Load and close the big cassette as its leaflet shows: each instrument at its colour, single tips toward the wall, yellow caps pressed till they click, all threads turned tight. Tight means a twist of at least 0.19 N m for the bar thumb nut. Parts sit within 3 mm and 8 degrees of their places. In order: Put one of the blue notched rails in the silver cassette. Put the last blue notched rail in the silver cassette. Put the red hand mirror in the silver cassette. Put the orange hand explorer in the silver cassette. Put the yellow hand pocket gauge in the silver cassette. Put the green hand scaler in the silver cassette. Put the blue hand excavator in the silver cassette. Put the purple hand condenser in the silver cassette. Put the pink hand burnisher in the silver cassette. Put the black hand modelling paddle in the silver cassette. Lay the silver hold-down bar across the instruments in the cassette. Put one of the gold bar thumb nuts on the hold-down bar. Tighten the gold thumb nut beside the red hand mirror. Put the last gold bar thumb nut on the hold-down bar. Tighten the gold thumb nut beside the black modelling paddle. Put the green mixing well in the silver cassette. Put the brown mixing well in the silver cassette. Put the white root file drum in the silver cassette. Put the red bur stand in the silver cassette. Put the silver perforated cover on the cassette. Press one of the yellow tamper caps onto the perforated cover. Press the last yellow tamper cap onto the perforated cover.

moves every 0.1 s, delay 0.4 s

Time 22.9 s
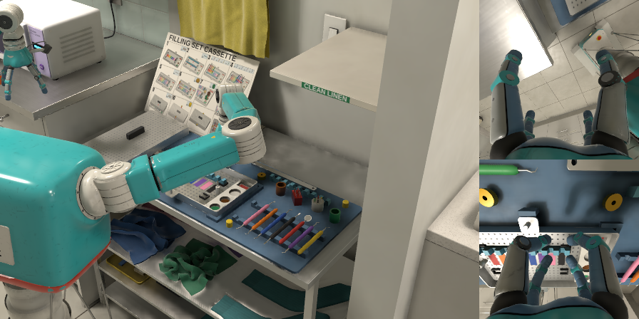C533 R497742617497600495511495401036t500475624i524500623m500524623r476500623e505682545 L338694648500600499593499464126t500573623i573500623m500427623r427500623e273673640

R554499479502500498500
R551499480
R543501483501500499500
R534503487501500499500
R521507491
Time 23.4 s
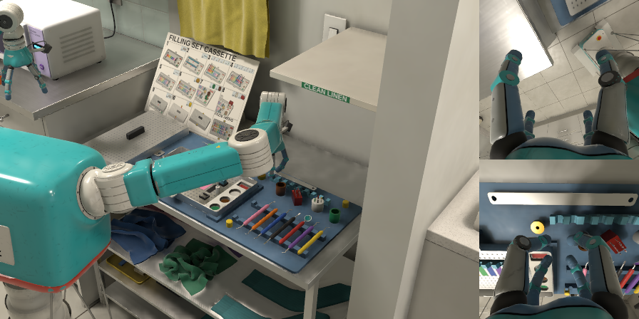C533 R528742605499600498511498401036t500475624i524500623m500524623r476500623e507683536 L338694648501600500593499464126t500573623i573500623m500427623r427500623e273673640

R510508495
R503505498
hold
hold
R500499499
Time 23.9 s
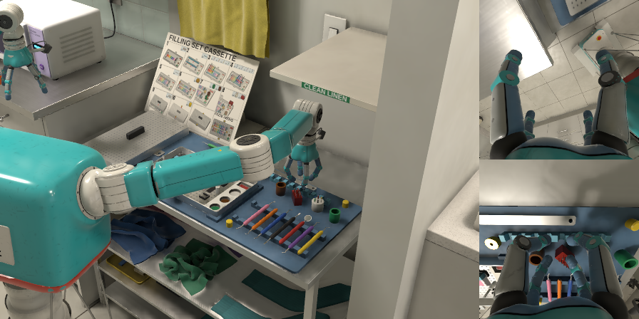C533 R547745598500600499511499401036t500475624i524500623m500524623r476500623e507686537 L338694648501600500593499464126t500573623i573500623m500427623r427500623e273673640

hold
R499500499t500503499i499500500m500497499r503500499
R499501500t500510496i489500496m500487495r513500495
R499503500t500502499i498500499m500497499r503500499
R499505500t500508497i488500495m500488495r512500495
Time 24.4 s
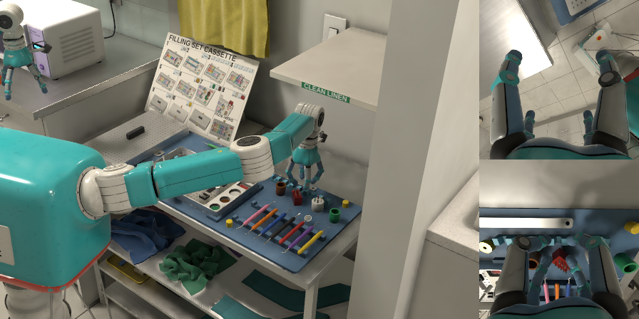C533 R547746597501600499511499401036t500475624i524500623m500524623r476500623e507687537 L338694648501600500593499464126t500573623i573500623m500427623r427500623e273673640

R499508500t500497502i503500502m500505502r495500502
R499510500t500502499i496500499m500496499r504500499
R499509499t500495502i506500503m500507503r493500503
R500507499
R500504500
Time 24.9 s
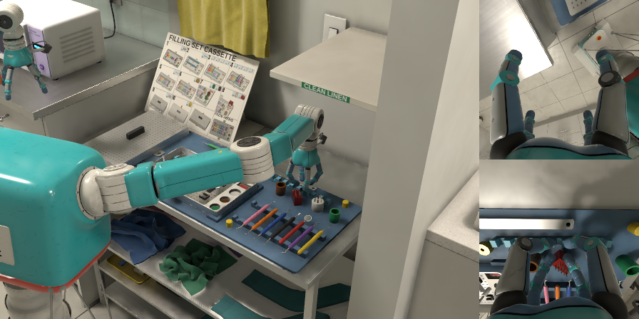C533 R547749598501600499511499401018t500483621i516500620m500515620r485500620e508688537 L338694648501600500593499464126t500573623i573500623m500427623r427500623e273673640

hold
R500499499
Re499496501
hold
hold
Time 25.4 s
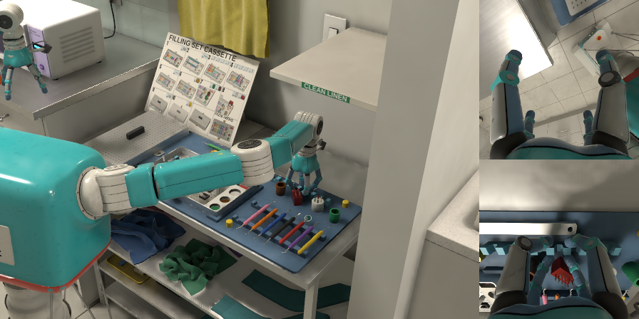C533 R547753598500600499511499401029t500478623i521500623m500521623r479500623e508689537 L338694648501600500593499464126t500573623i573500623m500427623r427500623e273673640

hold
Rt500505500i496500500m500496500r504500500
hold
Rt500505500i495500500m500496500r504500500
Rt500505500i495500500m500495500r505500500
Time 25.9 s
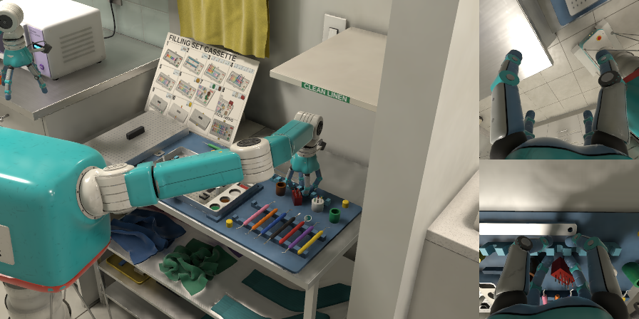C533 R547753598501600499511499401030t500478623i522500623m500521623r479500623e507688538 L338694648501600499593499464126t500573623i573500623m500427623r427500623e273673640

Rt500499500i495500500m500501500r499500500
Rt500504498i494500497m500494497r506500497
Rt500513493i483500490m500482490r518500490
Rt500520488i474500482m500472482r528500482
R499495499t500520487i472500480m500471480r529500480
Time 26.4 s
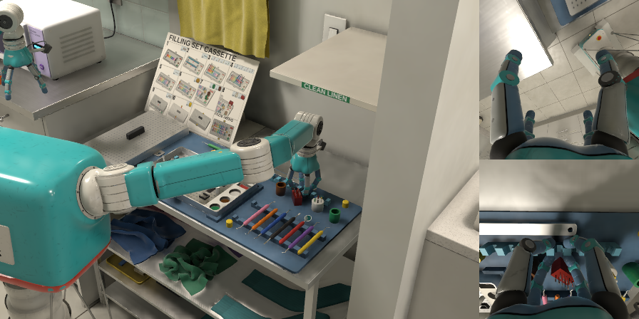C533 R547753598501600499511499401022t500483624i517500624m500518624r482500624e508688538 L338694648501600500593499464126t500573623i573500623m500427623r427500623e273672640

R499488499i473500481m500472481r528500481
R497479500
R492470500t500518489
R481468501498500501500
R463474503497500502500
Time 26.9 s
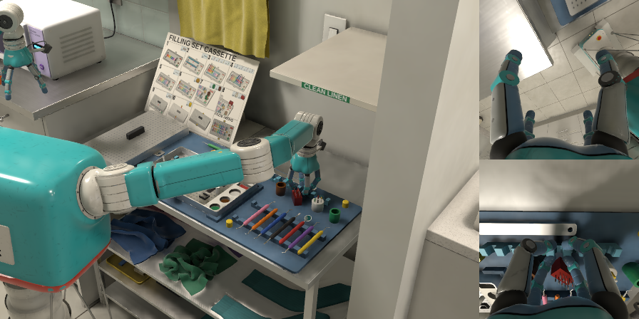C533 R547752598501600499511499401017t500486622i515500622m500516622r484500622e507688537 L338694648500600500593499464126t500573623i573500623m500427623r427500623e273672640

R448484505496500503500
R441492504495501504500
R439497505495501504500
R439499505495500504500
R439499506495500504500
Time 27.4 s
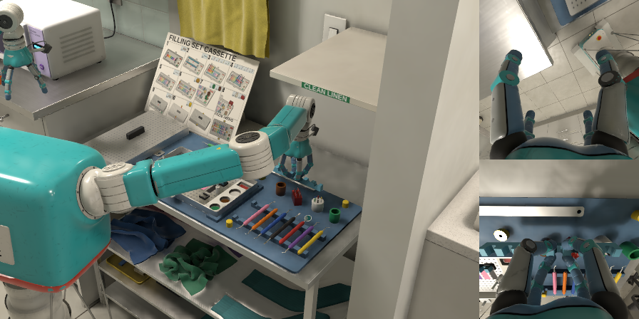C533 R535739599499600497511497401017t500486622i515500622m500516622r484500622e507681533 L338694648500600500593499464126t500573623i573500623m500427623r427500623e273672640

R439499506494500504500e497498516
R438499506494500504500e496498519
R438499505495500504500e495498521
R440500505495500504500
R443502505495501504500
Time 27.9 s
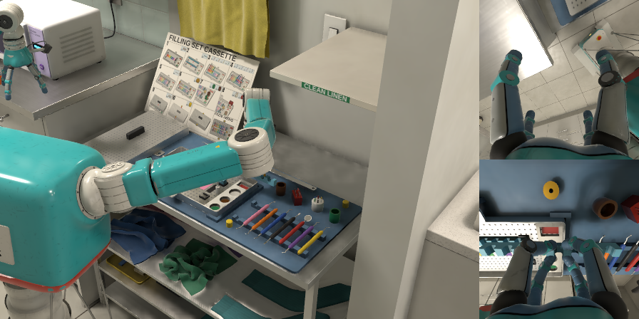C533 R502738602493599487510488401017t500486622i515500622m500516622r484500622e506680537 L338694648500600500593499464126t500573623i573500623m500427623r427500623e273672640

R450507505496501503500
R462514503498500502500
R476518502499500502500
R489516501
R496511500
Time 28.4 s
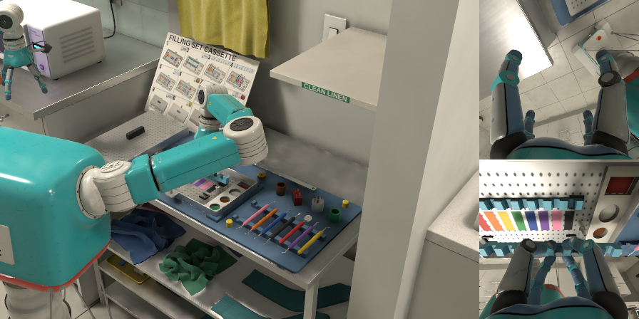C533 R469740605486596478511479403017t500486622i515500622m500516622r484500622e502681551 L338694648501600499593499464126t500573623i573500623m500427623r427500623e273672640

R499505499
R500500499
hold
hold
R500502499499500501500i473501481m499471481r528501481
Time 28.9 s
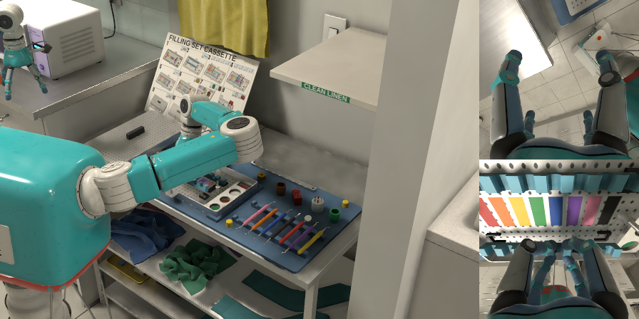C533 R460748606484596476511478403017t500486622i515500622m500516622r484500622e501685555 L338694648501600500593499464126t500573623i573500623m500427623r427500623e273672640

R500505499498500501500
R500505500
R499503500
R498501500
R497499501i473501481m499471480r528501481
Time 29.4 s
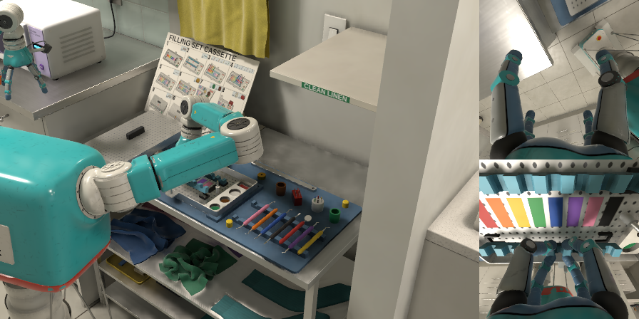C533 R460749606483595475511477403017t500486622i515500622m500516622r484500622e501686555 L338694648501600500593499464126t500573623i573500623m500427623r427500623e273672640

R498500501501500502500i473501481m499471480r528501481
R500501501502500502500i473501481m499471480r528501481
R501500500504500500500t500518490i473501481m499471480r528501481
R501499500506500496500i473501481m499471480r528501481
R499499498510500492500i473501481m499471480r528501481
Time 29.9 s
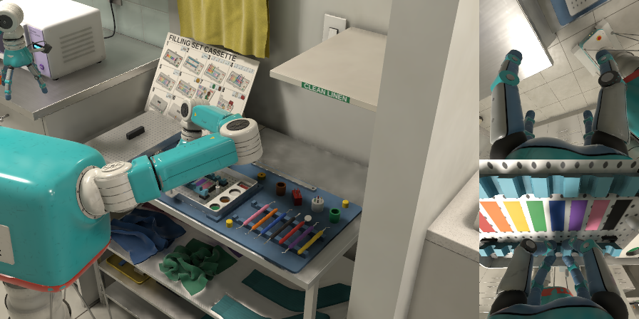C533 R459751607483595475512476404017t500486622i515500622m500516622r484500622e501687556 L338694648501600500593499464126t500573623i573500623m500427623r427500623e273672640

R498500497513500489500i473501481m499471480r528501481e502490491
R499501496512500489500t500518489i473501481m499471480r528501481
R499501497510500492500i473501481m499471480r528501481
R499501498506500496500i473501481m499471480r528501481
Ri473502481m499471480r528502481
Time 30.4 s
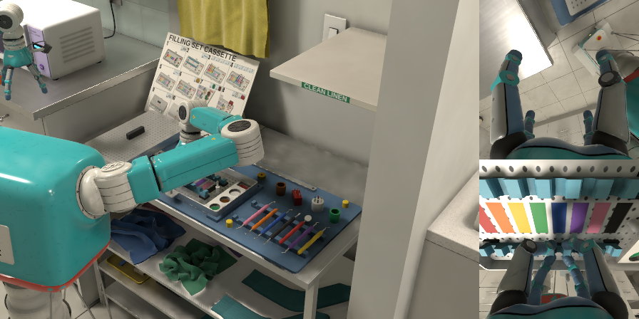C533 R459752606489599487511488401017t500486622i515500622m500516622r484500622e502684552 L338694648501600500593499464126t500573623i573500623m500427623r427500623e273672640

Ri473502481m499471480r528502481
Ri473502481m499471480r528502481
Ri473502481m499471480r528502481
Ri473502481m499471480r528502481
Ri473502481m499471480r528502481
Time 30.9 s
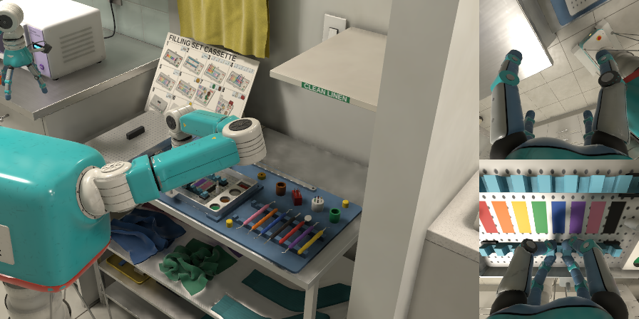C533 R459752606499600499511499401017t500486622i515500622m500516622r484500622e503683550 L338694648501600500593499464126t500573623i573500623m500427623r427500623e273672640

Ri473502481m498471480r528502481
Ri473502481m498471480r528502481
Ri473502481m498471480r528502481
Ri473502481m498471480r528502481
Ri473502481m498471480r528502481
Rt500514492i478502487m499477486r522502487
Rt500505497i492501496m499492496r508501496
Rt500499500i501500500m500501500r499500500
Rt500498500i502500500m500502500r498500500
Rt500497500i503500500m500503500r497500500
Rt500496500i504500500m500504500r497500500
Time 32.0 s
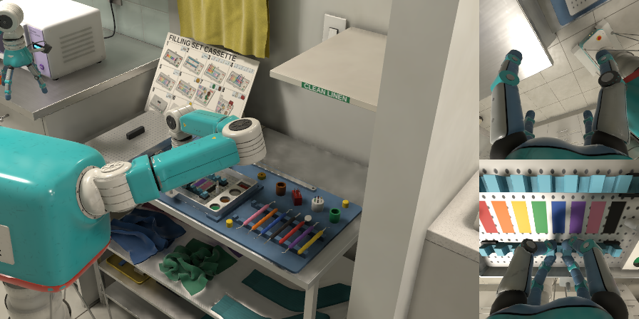C533 R459752606499600499511499401017t500486622i515500622m500516622r484500622e503683551 L338694648501600500593499464126t500573623i573500623m500427623r427500623e273672640

Rt500493500i507500500m500507500r493500500
Rt500493501i507500501
Rt500496501i504500501m500503501r497500501
Rr499500501
Ri501500500
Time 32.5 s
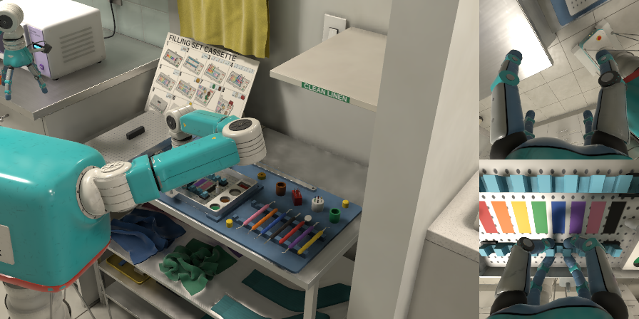C533 R459753606499600499510499401029t500479622i520500622m500522622r479500622e503683551 L338694648501600500593499464126t500573623i573500623m500427623r427500623e273672640

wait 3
R500497499
R500491499
R502485498
R509480492
R516479487
R512486489
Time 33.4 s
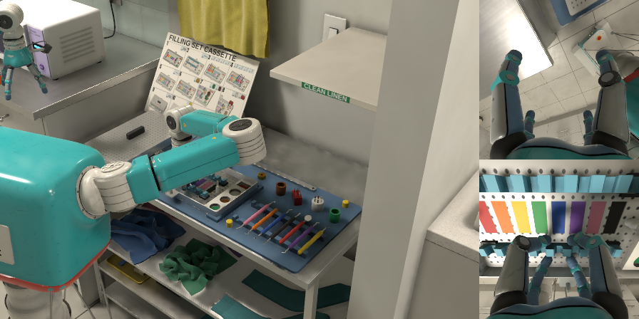C533 R459752606499600499511499401036t500475623i525500623m500525623r475500623e503682550 L338694648501600500593499464126t500573623i573500623m500427623r427500623e273672640

hold
hold
hold
R519497485t500505500i496500500m500495500r504500500
R539495470m500494500r505500500
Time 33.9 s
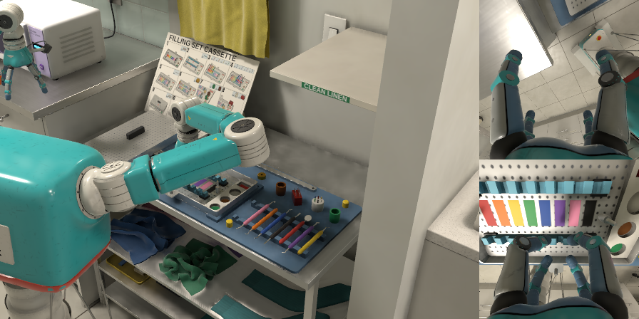C533 R464744602499600499511499401036t500475623i525500623m500525623r475500623e505679543 L338694648501600500593499464126t500573623i573500623m500427623r427500623e273672640

R547496463t500505500i496500500r505500500
R547498463t500503499i497500499m500496498r504500499
R548498464500499499500t500509496i487500495m500487494r513500494
R549498463t500501500i498500500m500499500r501500500
R548499463t500498501
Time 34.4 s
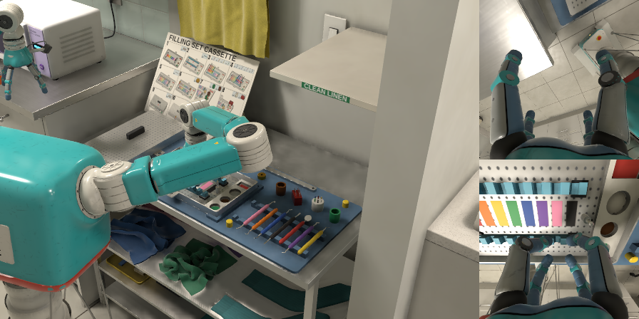C533 R475743594499600499510499401028t500480623i522500623m500521624r479500623e507678527 L338694648500600500593499464126t500573623i573500623m500427623r427500623e273672640

R548499463501500500500
R548499463m500503501
R548499463500500499500
R547499465e490498478
R544499467e492500482
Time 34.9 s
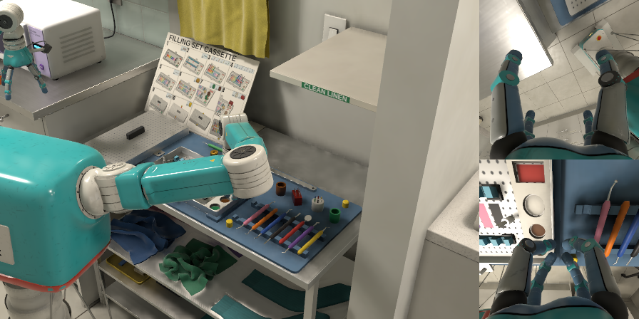C533 R502743574500600499511499401021t500483623i517500622m500516622r483500623e503674501 L338694648501600499593499464126t500573623i573500623m500427623r427500623e273672640

R537500472
R530502477
R521504484500500499500
R512505490
R505503495
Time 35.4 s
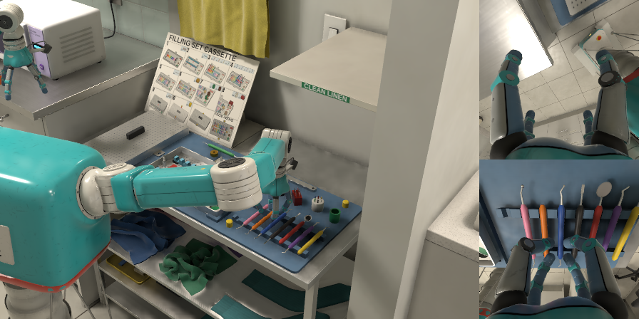C533 R527743555500600499511499401024t500482623i518500623m500518623r482500623e498672490 L338694648501600500593499464126t500573623i573500623m500427623r427500623e273672640

hold
hold
hold
hold
hold
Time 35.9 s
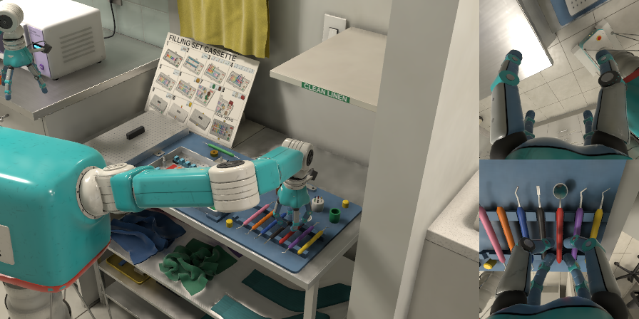C533 R535745549501600499511499401024t500482623i518500623m500518623r482500623e498672490 L338694648501600500593499464126t500573623i573500623m500427623r427500623e273672640

R499498501
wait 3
R501504499501500500500
R501509499
R501511499
R501510499500501500500
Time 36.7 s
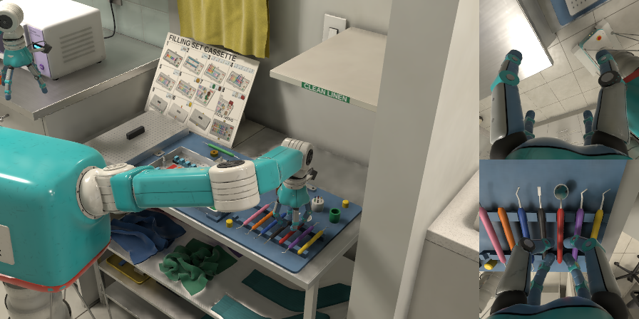C533 R535745549501600499511499401024t500482623i518500623m500518623r482500623e498672490 L338694648501600500593499464126t500573623i573500623m500427623r427500623e273672640

R500507499
R500505499
hold
hold
hold
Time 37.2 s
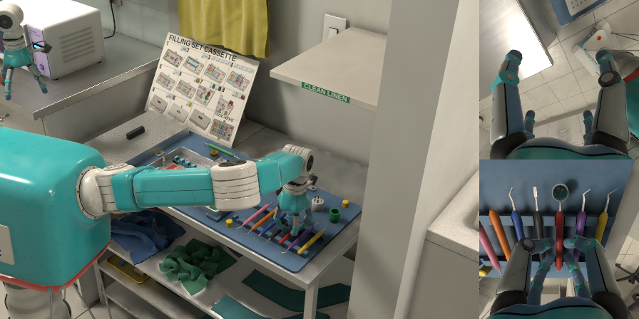C533 R536750549501600499511499401024t500482623i518500623m500518623r482500623e498673491 L338694648501600500593499464126t500573623i573500623m500427623r427500623e273672640

hold
Rt500504500i497500500m500496500r504500500
Rt500505500i496500500m500495500r505500500
Rt500505500m500495500r505500500
Rt500505500i496500500m500495500r505500500
Rt500503500i496500500m500497500r505500500
Rt500499500i496500501m500500499r500500499
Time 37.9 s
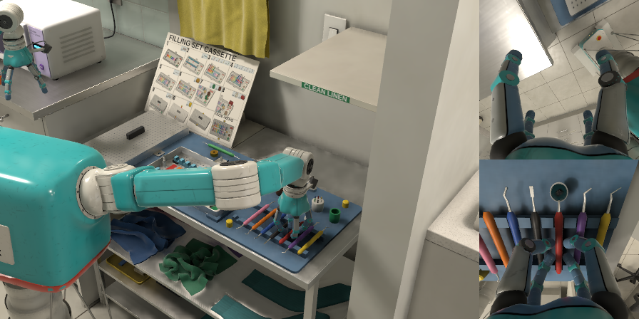C533 R536752549501600499510499401018t500485623i517500623m500516623r484500623e499673491 L338694648501600500593499464126t500573623i573500623m500427623r427500623e273672640

Rt500503498i497500498m500494497r505500497
Rt500507497i492500496m500489495r510500495
R500498500t500507497i493500495m500490496
R499492500t500507497i492500496r510500496
R498484501i491500495m500490495r511500495
R492477506t500508496i490500495m500488494r512500494
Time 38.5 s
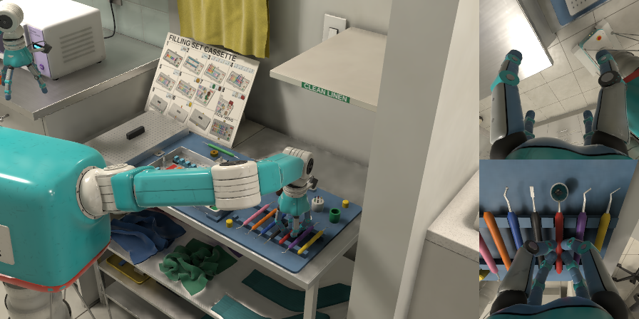C533 R536751549501600500510499401011t500488623i513500623m500513623r487500623e499673491 L338694648501600500593499464126t500573623i573500623m500427623r427500623e273672640

R484474513
R472479524
R461487534
R456494539
R455497541
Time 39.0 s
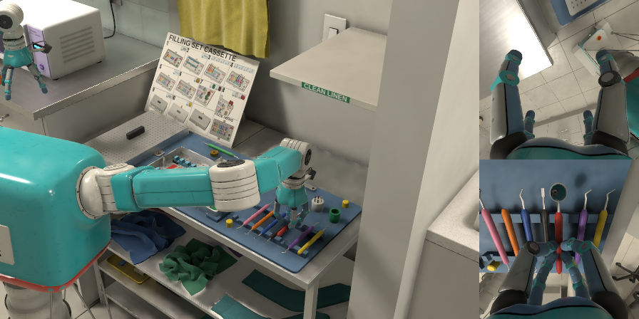C533 R532743552501600500510500401010t500489623i513500623m500512623r488500623e498672490 L338694648501600500593499464126t500573623i573500623m500427623r427500623e273672640

R454499541500500501500
R454499541
R454498540e511506542
R454498540e508503546
R454498541
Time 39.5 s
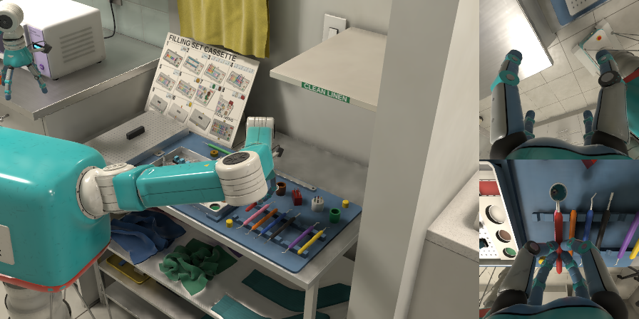C533 R509740573501600500510500401010t500489623i513500623m500512623r488500623e503674502 L338694648501600500593499464126t500573623i573500623m500427623r427500623e273672640

R454499541500500500500
R454499541
R454499541
R454498540
R455498540e482501555
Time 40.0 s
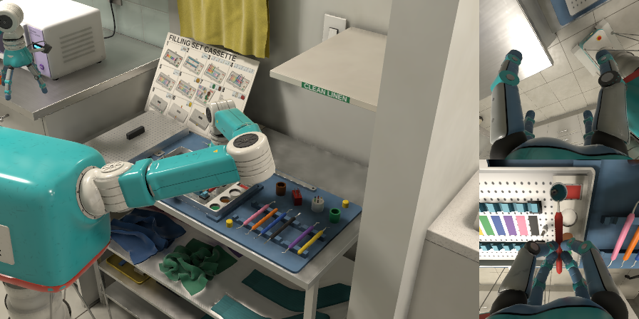C533 R483740596501600500510500401010t500489623i513500623m500512623r488500623e507677528 L338694648501600500593499464126t500573623i573500623m500427623r427500623e273672640

R456499540
R458501538
R465506531
R473509523
R484511513i489500494m500487493r513500493
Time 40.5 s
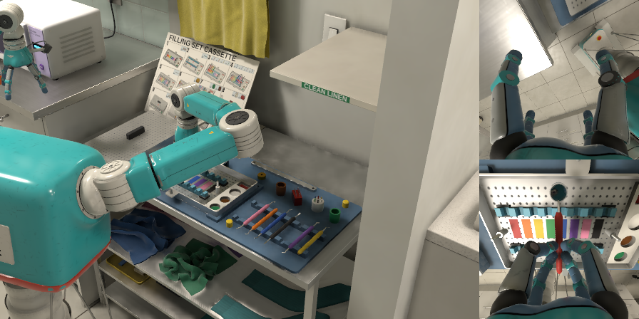C533 R458740619500600500510500401010t500489623i513500623m500512623r488500623e498679559 L338694648501600500593499465126t500573623i573500623m500427623r427500623e273672640

R494512505
R499507500
R500501499
hold
hold
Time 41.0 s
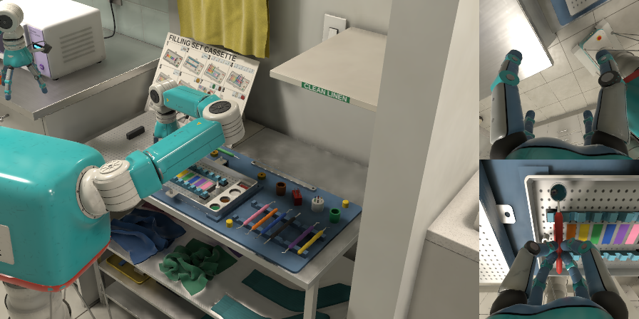C533 R446746630500600500510500401010t500489623i512500623m500512623r488500623e490683573 L338694648501600500593499464126t500573623i573500623m500427623r427500623e273672640

hold
hold
hold
R500498498
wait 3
R499503500499501500500
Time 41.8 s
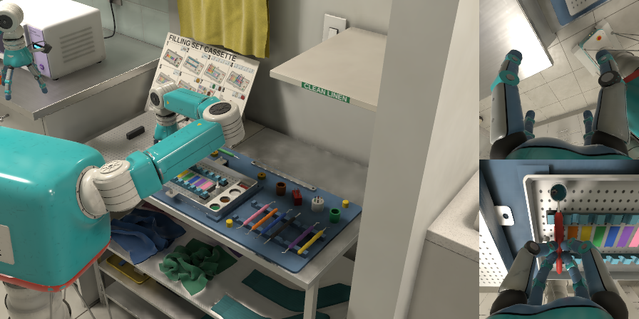C533 R446746630500600500510500401010t500489623i512500623m500512623r488500623e490683572 L338694648501600500593499464126t500573623i573500623m500427623r427500623e273672640

R499508500
R499509500
R500507500
R500505500
R500503499
R500501499
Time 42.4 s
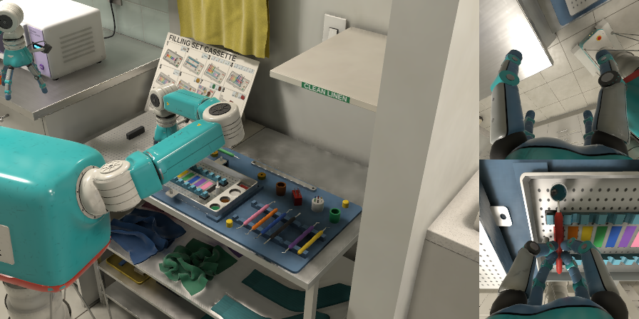C533 R446749630500600499509499400010t500489623i512500623m500512623r488500623e490685573 L338694648501600499593499464126t500573623i573500623m500427623r427500623e273672640

hold
Ri488500493r514500492
Rt500508496i486500492m499485491r516500491
R500500499499500500500t500507497i489500494m500488494r512500494
Rt500502499i496500498m500496498r504500498
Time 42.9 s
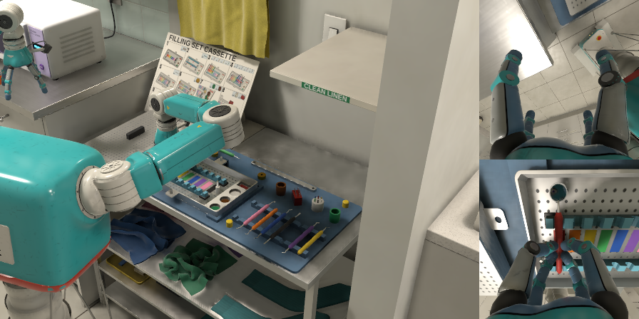C533 R446751630500600500509500400010t500489623i512500622m500512623r488500623e490686573 L338694648501600500593499464126t500573623i573500623m500427623r427500623e273672640

Rt500499500i501500500m500501500r499500500
Rt500498500i502500500m500502500r498500500
Rt500497500i504500500m500504500r496500500
Rt500496500i505500500m500505500r495500500
Rt500494500i506500500m500506500r494500500
Rt500494500i503500501m500504500r496500500
Rt500497500i501500501m500501500r498500500
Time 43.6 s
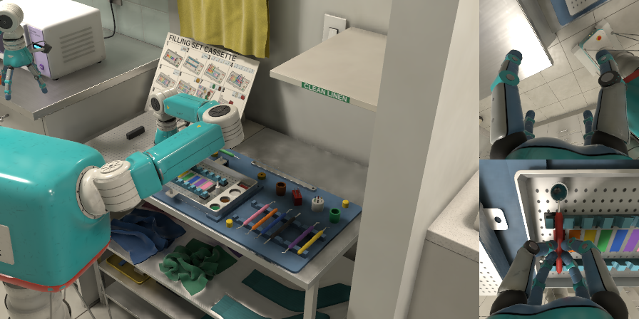C533 R446751630500600499509499400013t500487623i514500622m500514623r487500623e490686574 L338694648501600500593499464126t500573623i573500623m500427623r427500623e273672640

hold
Rt500501500
Rr501500500
R499497499
R499490499
